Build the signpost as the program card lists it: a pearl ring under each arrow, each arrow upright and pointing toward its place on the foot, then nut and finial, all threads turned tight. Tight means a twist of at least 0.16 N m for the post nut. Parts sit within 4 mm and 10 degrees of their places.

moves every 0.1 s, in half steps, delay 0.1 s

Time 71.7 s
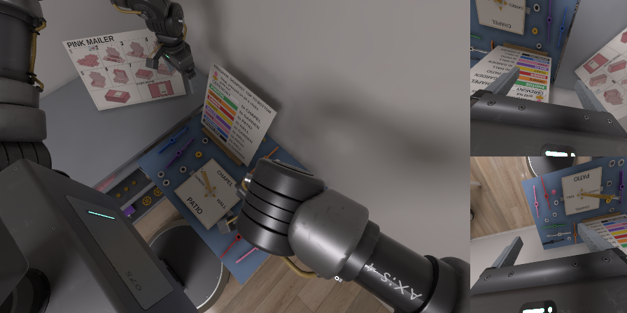C567 R514632271500600500431500572110e558548229 L457648380500600500431500572110e399561374

hold
L500500502500504500500
L500502504500512502497
L500502508498522504500
L501504512498530506500
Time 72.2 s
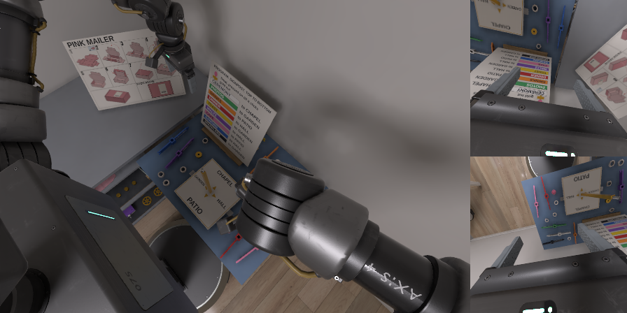C567 R514632271500600500431500572110e558548229 L457648381499600499437500577107e400561374

L501504516498534506500
L501506516496538506496
L501506516496538506500
L499506516498538506500
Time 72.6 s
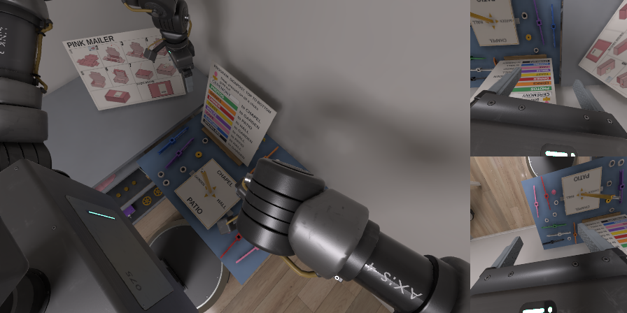C567 R514632271500600500431500572110e558548229 L458649384494600497458500591103e404561374

L499506518500540506500
L501504518500540506496e528490491
L501504518500538508500
L501504516500538508500
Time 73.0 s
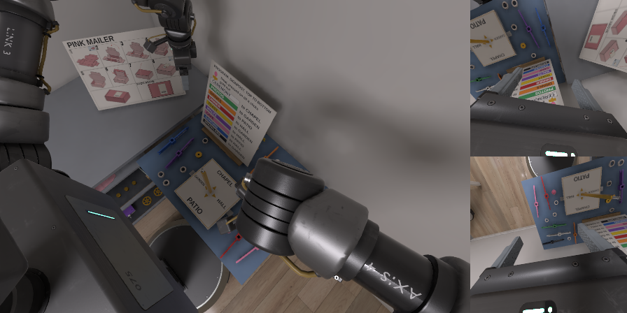C567 R514632271500600500431500572110e558548229 L458650388489599499485500599099e410560373

L499506518500540508500
L501506520500540506495
L501504520502538506500
L501504520502538506500
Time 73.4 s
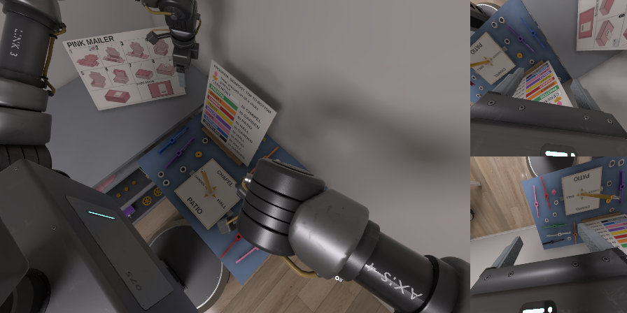C567 R514632271500600500431500572110e558548229 L458652392485599502513500599094e415560371

L501504518502540506500
L501506518502540506496e521492491
L501506518504538506500e516498495
L501504520504538506500e510508501
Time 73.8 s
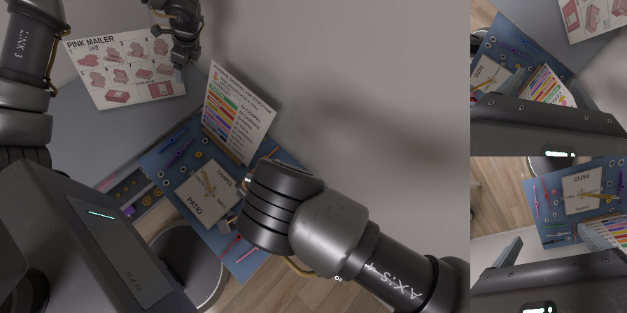C567 R514632271500600500431500572110e558548229 L458653396482598508540500591090e418559370

L501504520504538506500e506510502
L503504520504540506496e508502498
L503506520506538506500
L503506520506538504500e498508504
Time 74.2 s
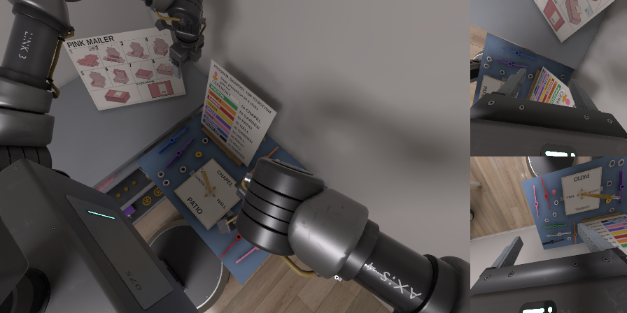C567 R514632271500600500431500572110e558548229 L458654400481597516564500577086e420560370

L503504518506538504500e492512508
L503504520504540504496
L503506520506540504500
L503506520506538504500e485512509
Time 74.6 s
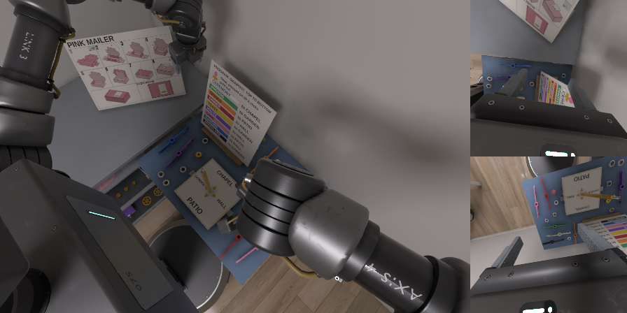C567 R514632271500600500431500572110e558548229 L459655405483595525583500556082e419561371

L503504520506538502500
L505504520506538502496
L505504520508540502500e478508509
L505504518508540502500e471520514
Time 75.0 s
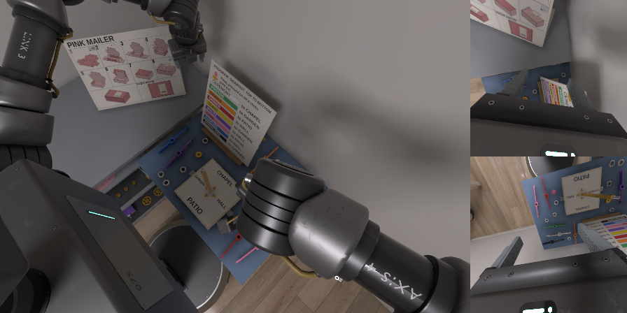C567 R514632271500600500431500572110e558548229 L460656409489594533595500531078e415563373

L505506518506538500500e465522516
L505506520506538500496e463524516
L507504520506538500500e461526516
L505504518508540500500e461524514
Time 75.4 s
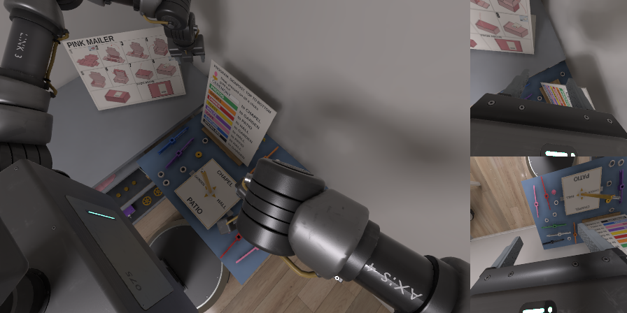C567 R514632271500600500431500572110e558548229 L461657413499592539600500503074e408569376

L507504518508540498500e457526514
L507504518506540498495e455530514
L507506516506538498500e455528512
L507506516506538498500e455530510
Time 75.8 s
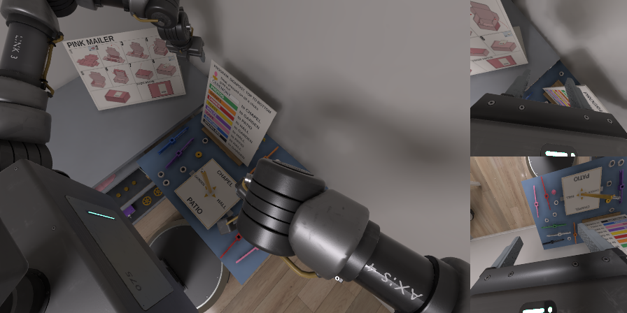C567 R514632271500600500431500572110e558548229 L462658417511590542597500475069e399574379

L507506516506538496500e454528508
L505504518506538496496e454524506
L507502516506540496500
L507504514506540496500
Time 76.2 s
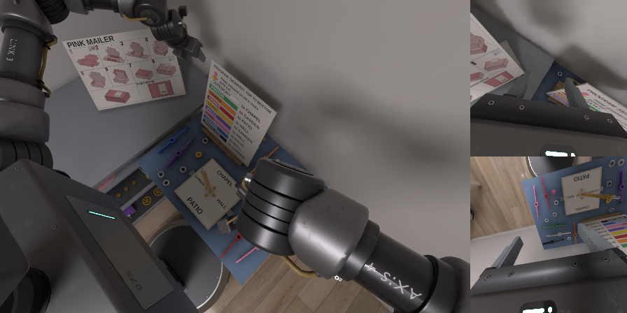C567 R514632271500600500431500572110e558548229 L464659420524588541586500450065e390579380

L507504514506540496500
L507504516506540494496
L507504514504538494500
L505504514504538494500
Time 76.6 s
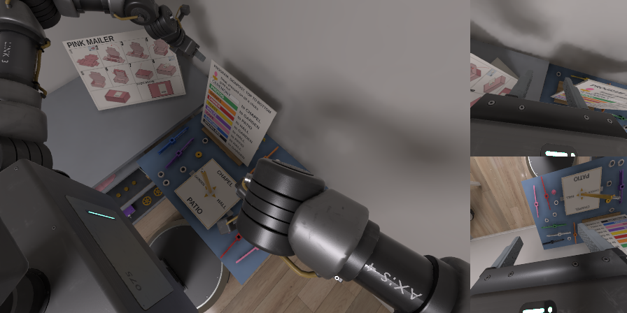C567 R514632271500600500431500572110e558548229 L465660423538585536569500428061e383582380

L507504512504540494500
L505504512504540494496
L507504512502538494500
L505506512502538494500
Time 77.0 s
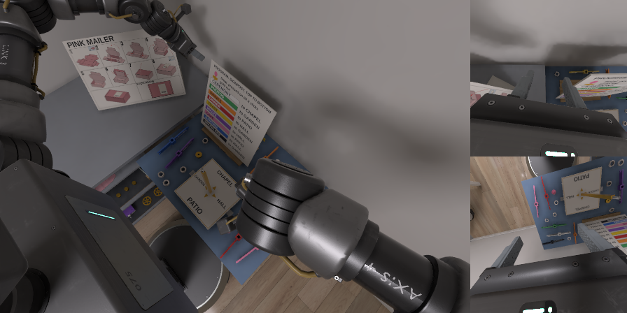C567 R514632271500600500431500572110e558548229 L466661426550583526546500411057e380585380

L505506512502540492500
L505504512502540492496
L505504512502538492500
L505504510500538494500
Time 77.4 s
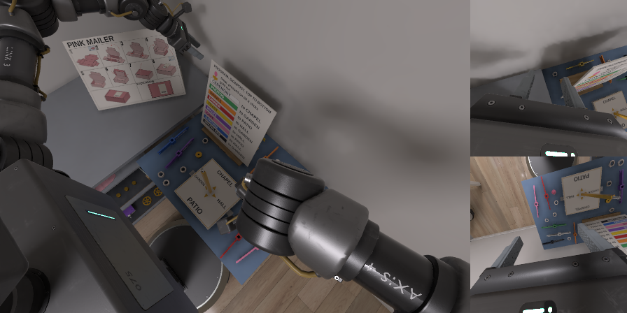C567 R514632271500600500431500572110e558548229 L468662429559580512520500402053e381588380

L503504510500538494500
L506504508500536494497
L504504508500528494500
L502502506500520496500
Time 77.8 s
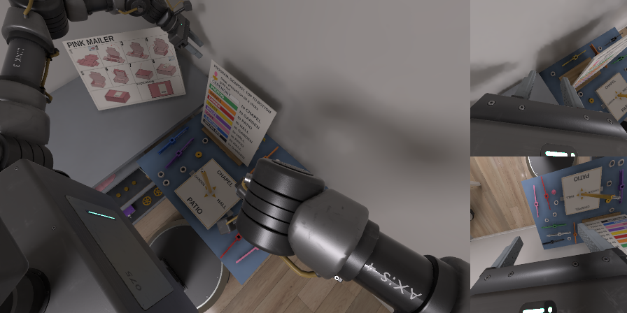C567 R514632271500600500431500572110e558548229 L468663431564577497495500400050e387590381

L500500502500512498500
hold
hold
L500500500
hold
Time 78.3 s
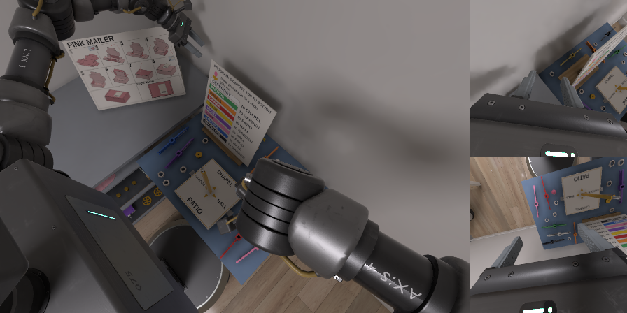C567 R514632271500600500431500572110e558548229 L468663431564577493490500401050e389590382

R500504500500502500497
R498520500498506504500e500504504
R496540502494512508491e501510512
R494562504491520512500e515536521
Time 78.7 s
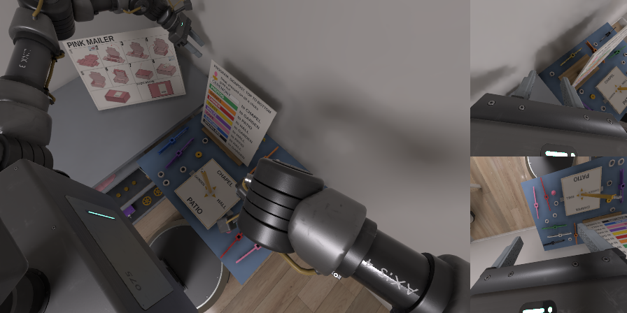C567 R514636271497600498434500575101e558549230 L468663431564577493490500401050e389590382

R492578504489524515494e525564527
R492590506489528519500e533584526
R492596508489530519493e533592524
R492596508489530519500e533594516
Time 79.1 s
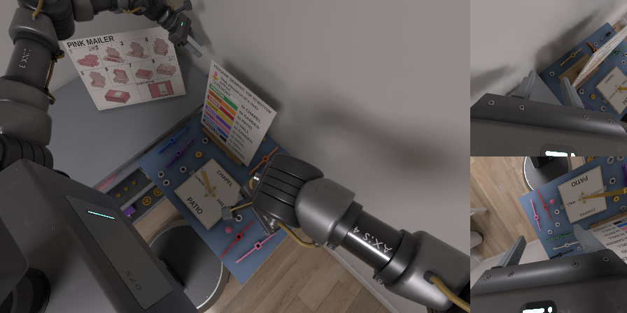C567 R512654272484598492449499586088e563565236 L468663431564577493490500401050e389590382

R490596505491530520494e530596508
R488596507493532522500
R489594509493530522493
R489594509493530522500
